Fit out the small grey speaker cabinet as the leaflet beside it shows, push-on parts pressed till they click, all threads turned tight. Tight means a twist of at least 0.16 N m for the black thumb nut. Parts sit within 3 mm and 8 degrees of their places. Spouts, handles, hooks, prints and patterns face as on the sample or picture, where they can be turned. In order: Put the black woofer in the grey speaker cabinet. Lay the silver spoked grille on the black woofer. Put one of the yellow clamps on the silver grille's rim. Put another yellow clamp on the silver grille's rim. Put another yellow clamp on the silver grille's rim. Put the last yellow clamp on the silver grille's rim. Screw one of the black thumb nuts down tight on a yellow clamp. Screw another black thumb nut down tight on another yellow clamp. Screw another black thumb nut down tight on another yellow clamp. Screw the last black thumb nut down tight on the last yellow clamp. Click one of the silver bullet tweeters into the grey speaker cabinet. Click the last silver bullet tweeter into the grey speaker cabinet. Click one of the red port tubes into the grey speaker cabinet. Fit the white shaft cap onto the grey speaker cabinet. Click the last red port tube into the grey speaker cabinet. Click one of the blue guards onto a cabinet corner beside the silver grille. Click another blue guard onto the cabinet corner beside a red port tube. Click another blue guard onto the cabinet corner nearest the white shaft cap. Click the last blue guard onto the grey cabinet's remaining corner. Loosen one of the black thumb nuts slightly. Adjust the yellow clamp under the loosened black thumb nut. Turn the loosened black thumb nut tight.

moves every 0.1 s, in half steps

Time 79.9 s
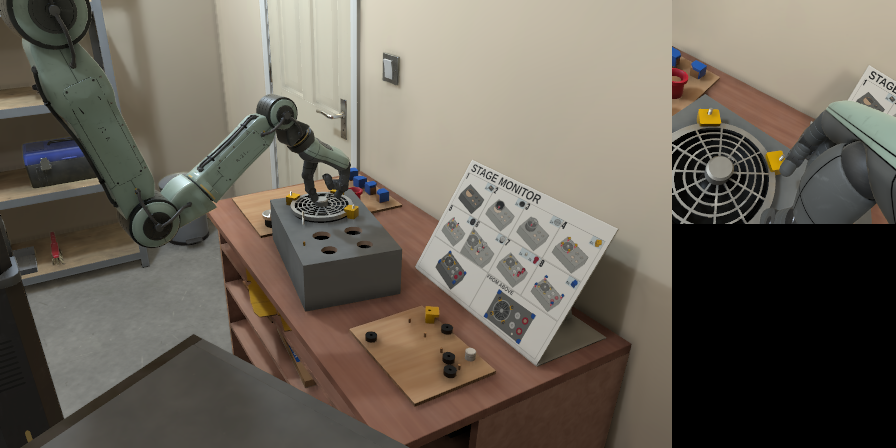C526 R492636570496599512596501529024t519527648i520586650m508552589r487549579e404619506

R534506455504536500500
R534504455504534500500
R534506455504536500500
R535506458506536499500
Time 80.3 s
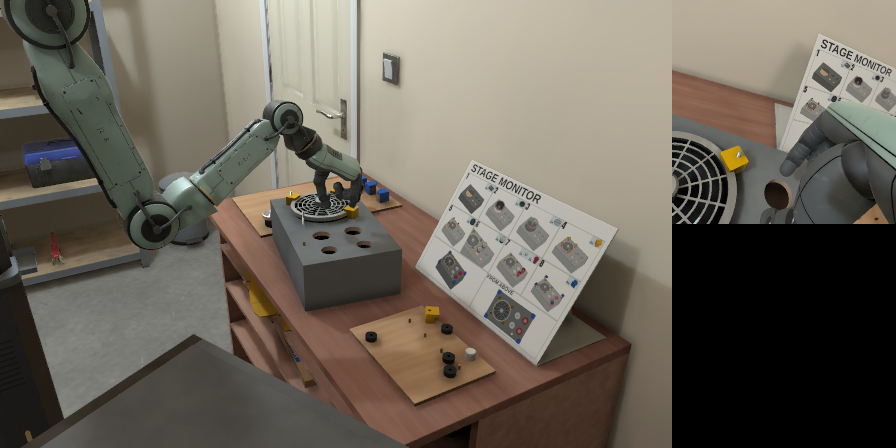C526 R500637560499599517600501502024t519527648i520586650m508552589r487549579e405619504

R535506458504536498500
R532506459504536498500
R532508459506536499500
R532510459504536498500
